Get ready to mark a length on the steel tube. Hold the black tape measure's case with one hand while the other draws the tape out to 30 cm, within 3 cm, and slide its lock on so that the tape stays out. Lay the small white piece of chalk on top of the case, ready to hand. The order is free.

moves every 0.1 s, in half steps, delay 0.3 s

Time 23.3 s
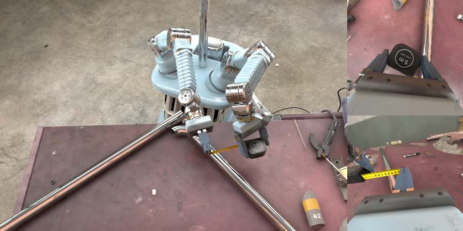C553 R513775409527513405404500473000e489757545 L563776412529584455416500446085e576750509

R410496490 L507494514
R418496489e455510486 L505494512
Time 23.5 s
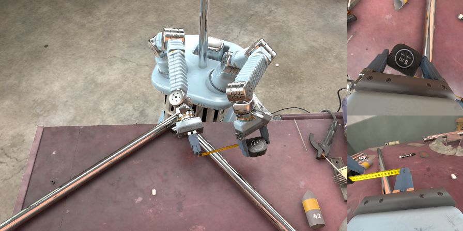C553 R506775408527513405404500473000e483757543 L563776413530584455416500446085e577749510

R427496491e463510485 L504496511
R438496493e472510487 L504496511
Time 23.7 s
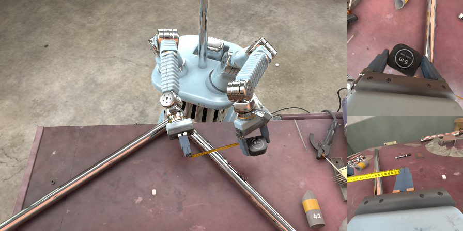C553 R497775407527513405404500473000e477757542 L564776414530584455416500446085e578748512

R447496495 L504494511
R461496496
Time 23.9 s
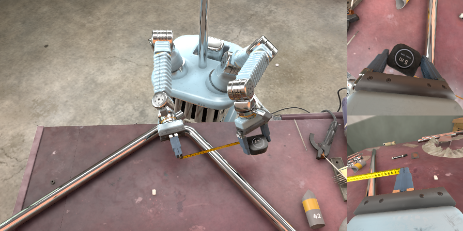C553 R490775405527513405404500473000e474758541 L564776415530584455416500446085e578748512

R474498499 L502496507
hold
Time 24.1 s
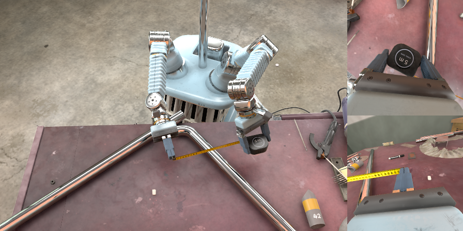C553 R484775404527513405404500473000e471758540 L565776416529584454416500446085e579747513

hold
R499494502
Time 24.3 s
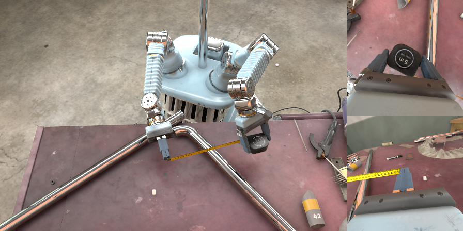C553 R481775404527513405404500473000e470759540 L565776416530584455416500446085e579747514

hold
hold
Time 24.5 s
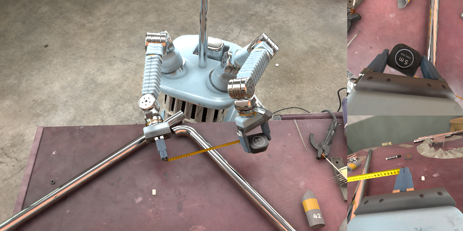C553 R480775404527513405404500473000e470759540 L565776416530584455416500446085e579747514

hold
L500494503500500500490
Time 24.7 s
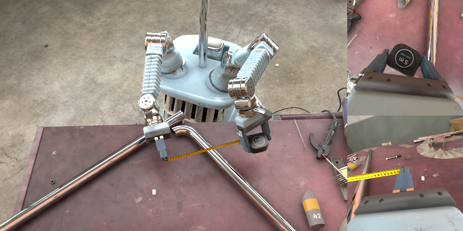C553 R480775404527513405404500473000e470759540 L565776416530584455416500446085e579747514

L499494504500502500490
L496494505500506500490
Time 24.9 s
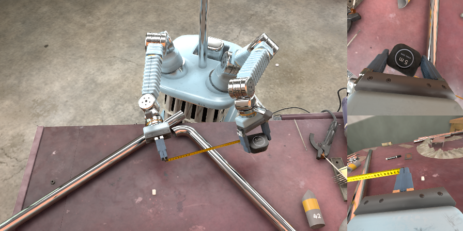C553 R480775404527513405404500473000e470759540 L565776416530584455416500446085e579747514

L496496505500510500500
L495496506500512500500
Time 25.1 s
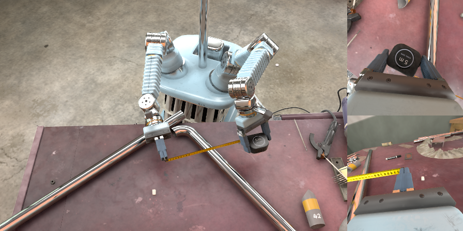C553 R480775404527513405404500473000e470759540 L565776416529584454415500447084e579747514

L496494507500514500500
L496494507498512499490
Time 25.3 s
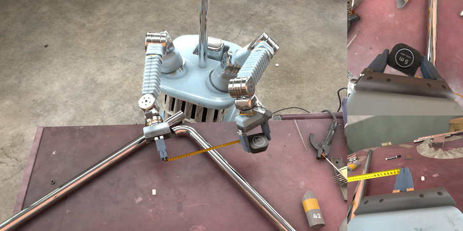C553 R480775404527513405404500473000e470759540 L565776416528584453414500449083e580746515

L495496506500510500500
hold
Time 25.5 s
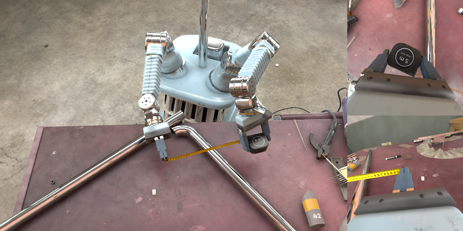C553 R480775404527513405404500473000e470759540 L564776417526584452412500453082e581746516

hold
hold
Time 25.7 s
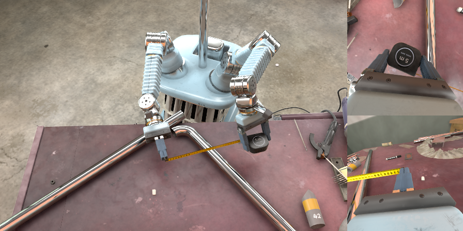C553 R480775404527513405404500473000e470759540 L564776417526584452412500453082e581746517

L497494503500506500500
R499496502500500500518 L500494503500502500500
L500496503500500500500
L500496503
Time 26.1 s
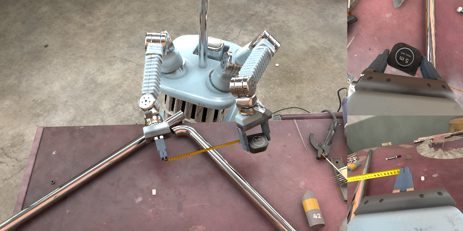C553 R480775404527513405404500473000e469759540 L564776417526584452412500453082e581746517

R500498503
R500498506
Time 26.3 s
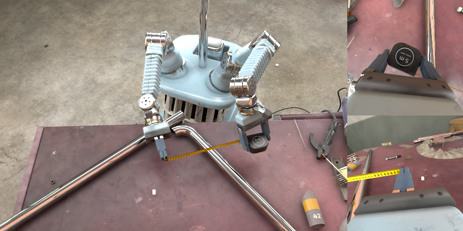C553 R480775404527513405404500473014e469759540 L564776417525584452412500453082e581746517

R495498522
R489494541
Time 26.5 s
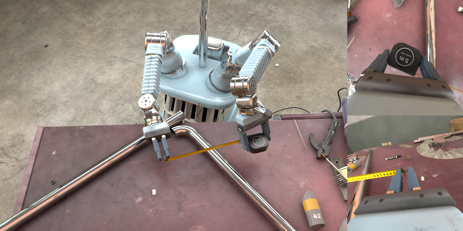C553 R480775404527513405404500473018e469759540 L564776417526584452412500453082e581746516

R478492567 L500494503500506500500
R465490585500500500503 L502496501500514500500
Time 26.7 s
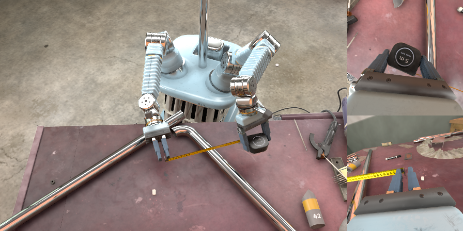C553 R480775404527513405404500473018e469758541 L564776417526584452412500453082e581746516

R446484596 L506498500499522502500
R432478597 L508500499497530500500
